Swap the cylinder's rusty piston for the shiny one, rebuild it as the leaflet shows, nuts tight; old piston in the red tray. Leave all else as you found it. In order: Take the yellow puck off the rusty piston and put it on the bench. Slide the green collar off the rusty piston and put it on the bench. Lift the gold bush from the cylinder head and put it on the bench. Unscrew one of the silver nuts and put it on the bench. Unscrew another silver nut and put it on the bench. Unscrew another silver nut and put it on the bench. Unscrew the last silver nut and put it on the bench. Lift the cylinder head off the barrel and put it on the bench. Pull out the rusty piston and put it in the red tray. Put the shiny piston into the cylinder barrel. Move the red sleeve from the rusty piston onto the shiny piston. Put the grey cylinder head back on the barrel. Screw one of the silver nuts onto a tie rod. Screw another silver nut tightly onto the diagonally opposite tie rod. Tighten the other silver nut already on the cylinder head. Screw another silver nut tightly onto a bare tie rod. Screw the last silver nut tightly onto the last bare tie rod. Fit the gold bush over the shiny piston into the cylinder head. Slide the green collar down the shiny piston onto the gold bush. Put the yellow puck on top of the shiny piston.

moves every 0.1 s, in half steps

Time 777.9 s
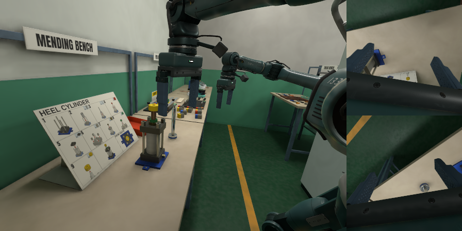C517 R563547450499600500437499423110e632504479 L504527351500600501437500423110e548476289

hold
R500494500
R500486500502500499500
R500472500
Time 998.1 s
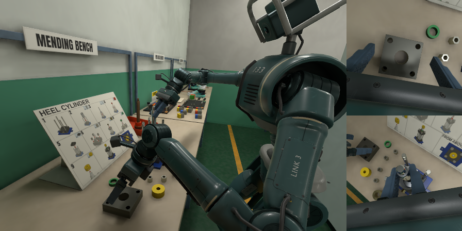C517 R479554419444575464446500584020e543518506 L464593355452587512524500597107e543568301

R496500500500500500500
R497500499503500497500
hold
hold
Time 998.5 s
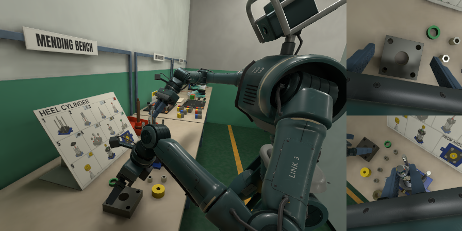C517 R478554419445575464446500584020e542518506 L463593355452587512524500597107e543568301

hold
hold
R500496500500500500500
hold
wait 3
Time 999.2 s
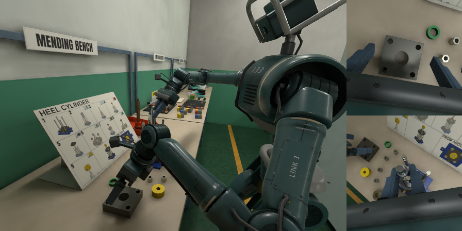C517 R478554419445575464446500584020e543518506 L463593355452587512524500597107e543568301

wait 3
R503496501
R500500500500500500523
hold
hold
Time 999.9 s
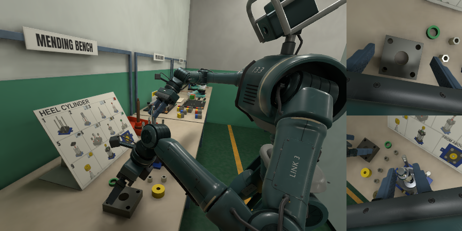C517 R478554419444575464446500584037e543518506 L463593355452587512524500597107e543568301

L500502500
hold
hold
R506502504501500497500
R517504510503500497500
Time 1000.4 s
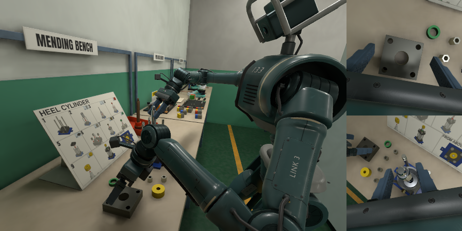C517 R479554419445576464446500584043e543518506 L463593355452587512524500597107e543568301

R530500518
R542490525
R542480536498502501500
R532476549497502503500
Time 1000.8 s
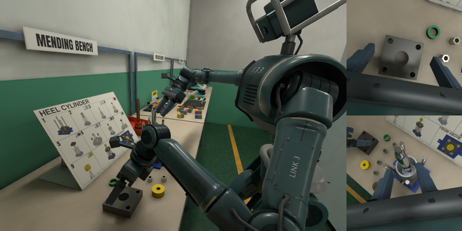C517 R487552425445576465447500584043e548517512 L463593355452587512524500597107e543568301

R513486564496500506500
R490508581496500506500
R474530590496502506510
R467538593496502506500e559514535
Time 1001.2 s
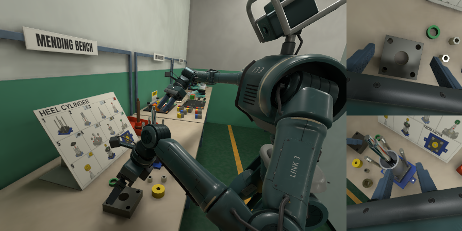C517 R487552439442573464447500585043e561520523 L463593355452587512524500597107e543568301

R463540595496500506500
R463540595496500506500
R465540594496502506500
R465540594496502506500
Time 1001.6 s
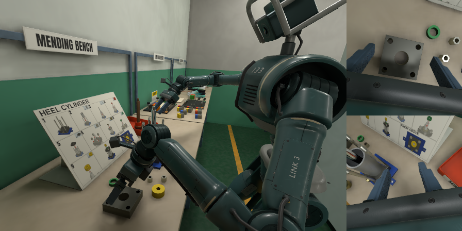C517 R478562462438568462448500585053e572523528 L463593355452587512524500597107e543568301

R465540594495502509500
R463540595497502508500
R463540595496500506500
R464540592496500506500
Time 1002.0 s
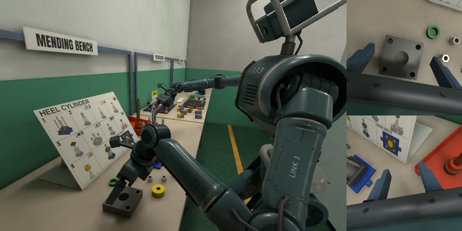C517 R470571482434564460449501586053e576527529 L463593355452587512524500597107e543568301

R465540594497502508500
R464540592497502508500
R465538590497500508500
R467536584499500507500
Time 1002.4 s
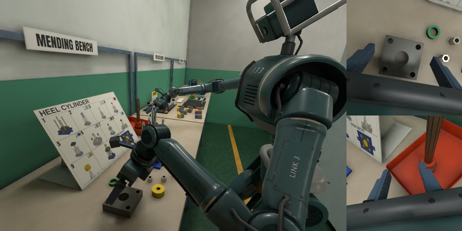C517 R462579503430559459449501586053e574534527 L463593355452587512524500597107e543568301

R474528570498500505500
R481520547
R490512526501502502500
R496504511501502502500
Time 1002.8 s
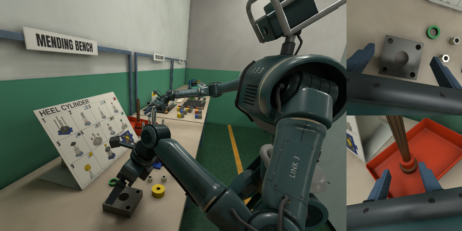C517 R458584514429557458450500586053e570539523 L463593355452587512524500597107e543568301

hold
hold
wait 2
R498500501
hold
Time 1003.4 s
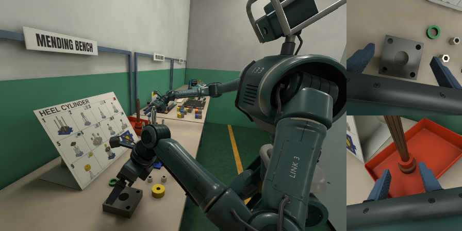C517 R458584514429557459450500587053e570539523 L463593355452587512524500597107e543568301

R498500501
hold
hold
R494508496
R488516492
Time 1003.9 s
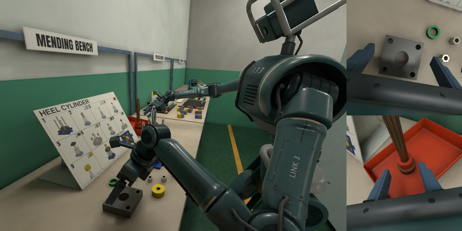C517 R457585514429556459450500587053e569540522 L463593355452587512524500597107e543568301

R477530488
R469538485
R466536482
R469526483
